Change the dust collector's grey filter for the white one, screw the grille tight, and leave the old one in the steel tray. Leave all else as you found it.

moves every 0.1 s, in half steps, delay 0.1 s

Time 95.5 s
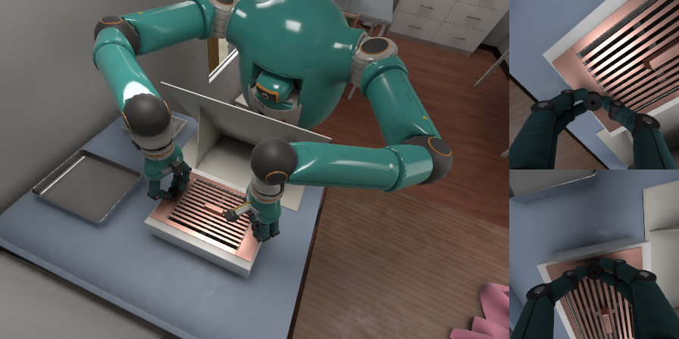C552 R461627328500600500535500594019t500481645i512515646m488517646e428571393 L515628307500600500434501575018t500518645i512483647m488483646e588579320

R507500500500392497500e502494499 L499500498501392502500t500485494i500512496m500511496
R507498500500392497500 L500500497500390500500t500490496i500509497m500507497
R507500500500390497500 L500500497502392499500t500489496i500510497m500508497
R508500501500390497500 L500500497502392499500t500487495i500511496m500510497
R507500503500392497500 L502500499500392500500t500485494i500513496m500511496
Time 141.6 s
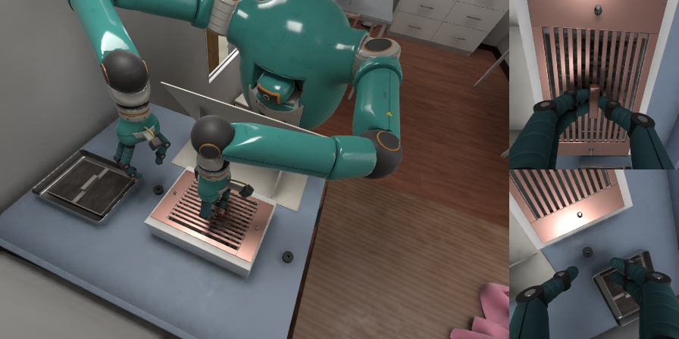C552 R445620340494599486431486429046t500468645i512531646m488531647e416549414 L489629317499600497461497408008t500512645i512487645m488488645e565578322

hold
R500502500502498499500 L500502500t500488495i500510496m500510496
R500504500504496499500 L500500500t500499500i500501500m500501500
R502506499504494499500 Lt500502500i500499500m500499500
R502508499504492499500 Lt500503500i500497500m500497500
R500510497506490498500 Lt500503500i500496500m500497500
R500512497509490499500 L500498500t500509500i500492500m500491500
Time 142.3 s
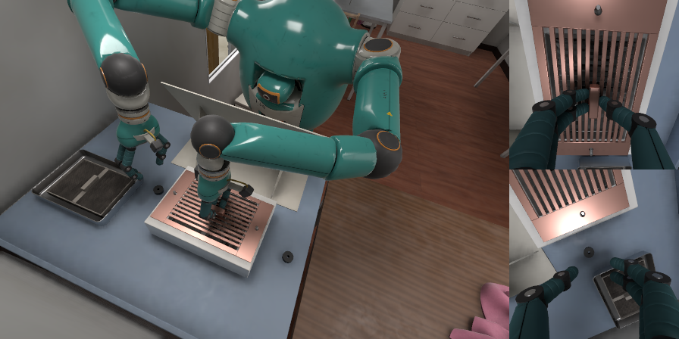C552 R445622340496599488434488426046t500468645i512531646m488531647e416550412 L489629317499600497461497408013t500515646i512485646m488485646e565578322

R502514499509488499500 L500484500t500516500i500484501m500484501
R502514499508486497500 L503468500500498500500i500487501m500487501
R502516499509486496500 L512458499500488500500
R502518499510486497500 L526458498500478500500m500496500
R502520499508488497500 L553480494503470500500
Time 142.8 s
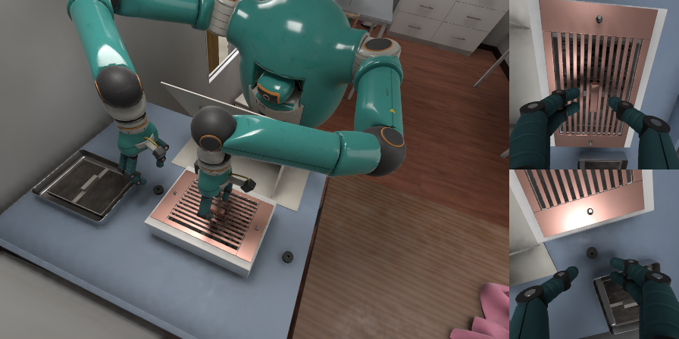C552 R445626340499600497444497417046t500468645i512531646m488531647e418553408 L491622317499600497467497406044t500531646i512470647m488471647e567574321

R502522499504492499500 L581504489503466500500
R502526499 L598518479502462499500
R502528499 L603520465502458499500
R500526500 L600522450503458500500
R500524500 L596524441503460500500
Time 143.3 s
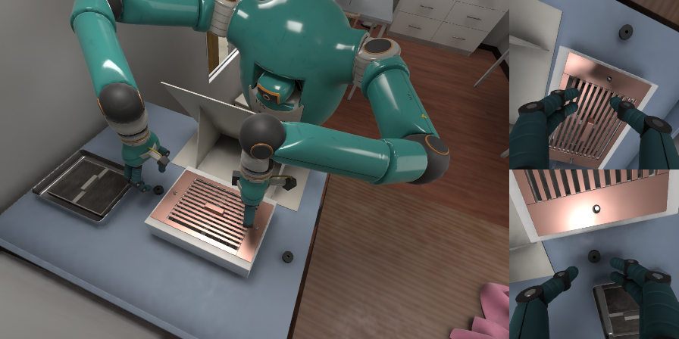C552 R445633340500600500448500415046t500468645i512531646m488531647e419557406 L515624310499600498501498400046t500532646i512470647m488469647e592577318

R500522500 L589526438503460498500
R500518500 L581530444503460498500
R500514500 L558540458502464499500
R500512500 L537550473500468500500
R500508500 L519546486500476500500
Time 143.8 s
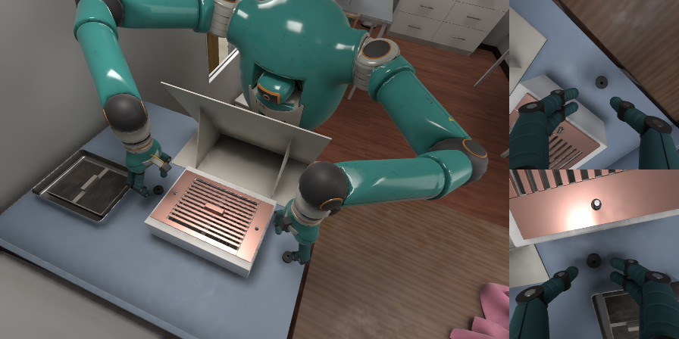C552 R445638340500600500448500415046t500468645i512531646m488531647e419559405 L535633296500600500537500407046t500532646i512470647m488469647e607580320

R500504500 L506534495500486500500
L500518500500494500500
hold
hold
hold
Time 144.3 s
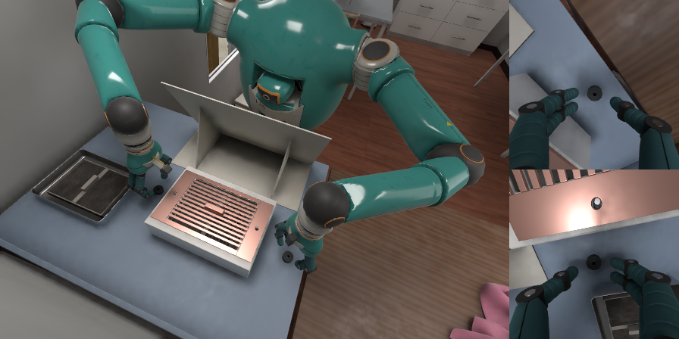C552 R445639340500600500448500415046t500468645i512531646m488531647e419560405 L537640295500600500546500411046t500532646i512470647m488469647e608582321

hold
R501518504t500505500i500495500m500495500e502502499 L499518496t500495500i500505500m500505500e497500500
R502534506e500510497 L500534493
R502538503m500495500e501516494 L501538494t500495500i500505500m500505500
R500532500t500505500i500495500m500495500 L500534497t500495500i500505500m500505500
R500518500t500505500i500496500m500495500 L499518498t500495500i500505500m500505500
R500506500i500496500m500495500 L500506500t500495500i500505500m500505500
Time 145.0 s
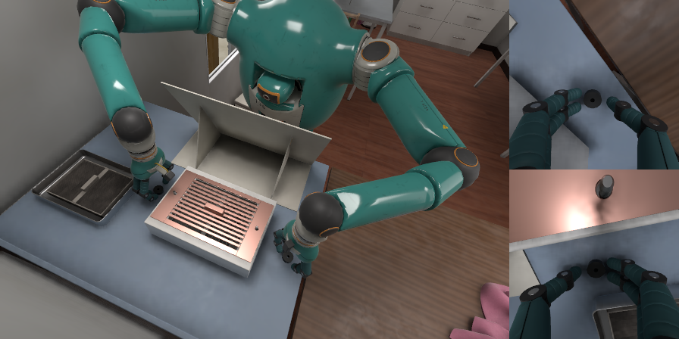C552 R446646340500600500448500415035t500474645i512526646m488526646e419562404 L537647294500600500546500411035t500526646i512475647m488474647e607585321

Rt500504500i500496500m500495500 Lt500495500i500505500m500505500
Rt500504500i500496500m500495500 Lt500495500i500505500m500505500
Rt500504500i500496500m500495500 Lt500495500i500505500m500505500
Rt500504500i500496500m500495500 Lt500499500i500501500m500505500
Rt500499500i500496500m500499500 Lt500499500i500502500m500501500
